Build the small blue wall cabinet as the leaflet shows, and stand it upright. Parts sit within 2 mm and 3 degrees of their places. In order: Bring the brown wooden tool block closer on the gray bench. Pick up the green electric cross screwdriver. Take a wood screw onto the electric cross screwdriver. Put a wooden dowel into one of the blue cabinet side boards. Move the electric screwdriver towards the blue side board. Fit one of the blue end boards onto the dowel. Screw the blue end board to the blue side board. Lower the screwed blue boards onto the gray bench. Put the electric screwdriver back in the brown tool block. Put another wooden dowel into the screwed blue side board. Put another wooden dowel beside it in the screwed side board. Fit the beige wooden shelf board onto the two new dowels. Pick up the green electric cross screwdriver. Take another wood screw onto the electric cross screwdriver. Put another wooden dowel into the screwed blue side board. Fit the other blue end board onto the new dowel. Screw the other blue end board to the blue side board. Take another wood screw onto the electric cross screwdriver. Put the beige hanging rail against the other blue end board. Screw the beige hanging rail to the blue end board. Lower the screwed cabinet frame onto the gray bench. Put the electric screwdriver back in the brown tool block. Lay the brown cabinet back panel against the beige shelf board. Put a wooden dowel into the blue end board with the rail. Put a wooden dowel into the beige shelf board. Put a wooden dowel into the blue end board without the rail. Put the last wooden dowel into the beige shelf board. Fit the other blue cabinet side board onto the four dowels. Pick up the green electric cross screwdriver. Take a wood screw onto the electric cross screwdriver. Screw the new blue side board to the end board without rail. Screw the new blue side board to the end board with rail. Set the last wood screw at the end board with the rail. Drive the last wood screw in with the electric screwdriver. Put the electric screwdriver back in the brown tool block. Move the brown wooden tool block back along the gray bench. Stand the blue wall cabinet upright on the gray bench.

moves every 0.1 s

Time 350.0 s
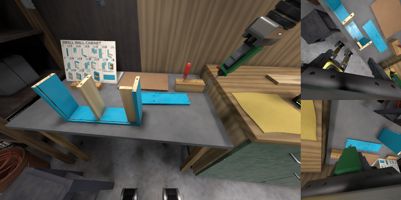C544 R572540338475594525412489454042e619522270 L461502318500600501582499558110e412477272 E500544

L471513485500533500500e470510485
L476527486500532500500e467519491
L483541488500529501500e468524496
L490547490500524501500e473525498
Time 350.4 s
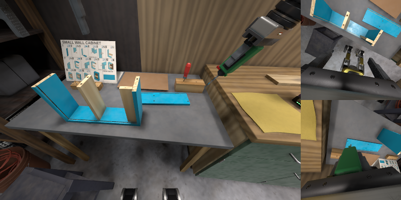C544 R572540338475594525412489454042e619522270 L450513312500600501599500514110e399484268 E500544

L496542492500515500500e481520499
L500530495500507500500
L501515498
hold
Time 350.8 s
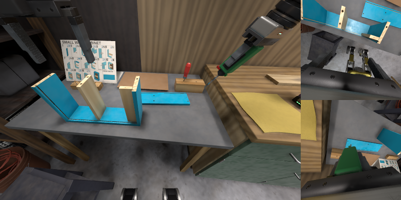C544 R572540338475594525412489454042e619522270 L449526310500600501600500500110e393490267 E500544

hold
hold
B504500506
B516500520
L499501501 B531501538
